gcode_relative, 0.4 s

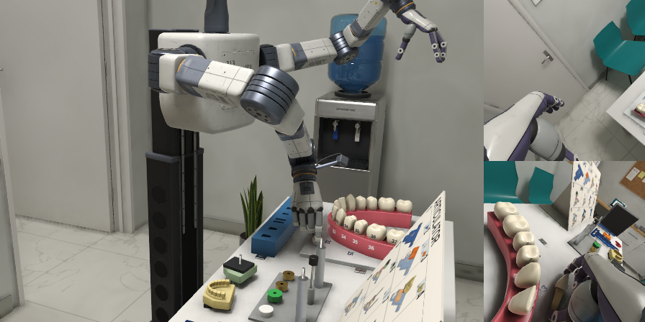R 449 -110 32, 15 -1 -99, 50 -86 8, 44, tips 15 6 124, 15 88 125, 6 44 71, -10 41 63, -22 40 57. L 525 361 455, 0 0 -100, -100 0 0, 96, tips 15 12 123, 21 -106 124, 4 -106 125, -13 -107 122, -28 -104 102. Base. Camera 915 -1135 534, -54 80 -27, 83 56 2

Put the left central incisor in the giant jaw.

T1 G91 G1 X0.1 Y0.0 Z-2.8 A0.0 B0.0 C0.0 S29.1
T1 M100 (middle) 0.0 0.0 -2.0
T1 M100 (ring) -0.4 0.5 -2.0
T1 M100 (little) 0.4 1.0 -2.2
